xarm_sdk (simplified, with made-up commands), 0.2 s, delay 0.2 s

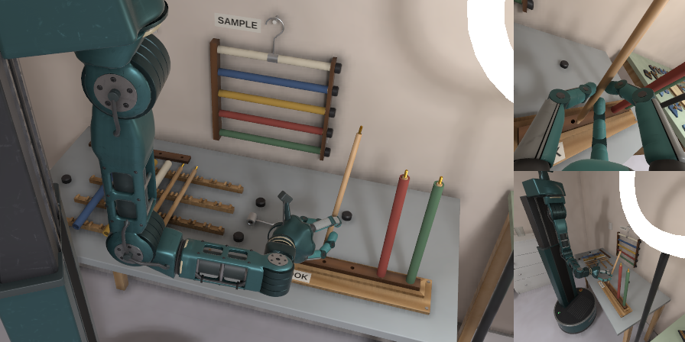R 467 53 853, 89 36 -28, 39 -92 7, 16, tips 0 -13 155, 15 9 153, -15 9 153. Base. Camera 43 -745 1759, 23 73 -64, 96 -28 2
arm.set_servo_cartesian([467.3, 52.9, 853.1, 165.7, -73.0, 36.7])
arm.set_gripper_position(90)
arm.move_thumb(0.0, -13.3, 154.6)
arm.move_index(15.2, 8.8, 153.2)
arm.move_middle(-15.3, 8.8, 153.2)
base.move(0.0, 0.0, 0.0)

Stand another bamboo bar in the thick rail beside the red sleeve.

arm.set_servo_cartesian([502.7, 18.5, 839.4, 160.1, -86.9, 35.2])
arm.set_gripper_position(5)
arm.move_thumb(0.0, 9.2, 142.0)
arm.move_index(3.5, 1.9, 147.4)
arm.move_middle(-3.6, 2.0, 147.4)
base.move(0.2, 0.0, 0.0)
